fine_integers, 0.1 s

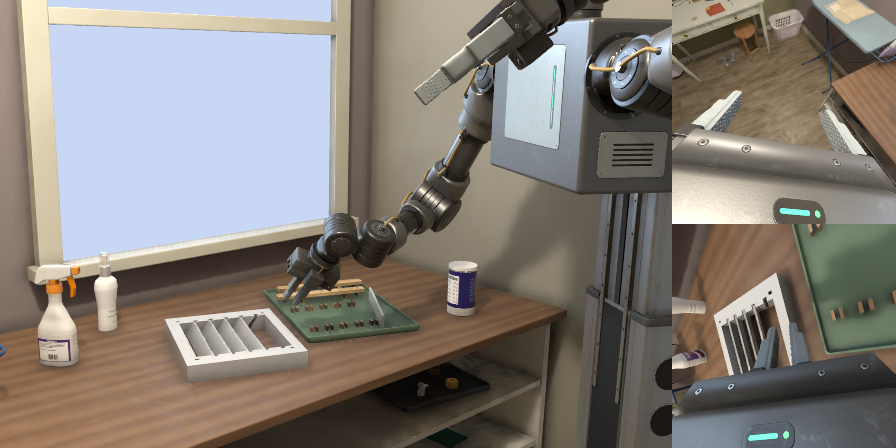R 492 -412 98, 43 -45 -78, -89 -8 -44, 16. L 474 496 609, 79 7 -61, -9 -97 -23, 110. Base. Camera 742 1266 630, -20 -96 -21, -98 20 1
49207,-41205,9815,20561,-21266,10356,1615,47394,49648,60949,-26629,2683,-12960,11000,0,0,0

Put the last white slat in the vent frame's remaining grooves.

44280,-43351,10448,20031,-21059,9151,1615,47407,49662,60948,-26627,2681,-12956,11000,-4,-1,3
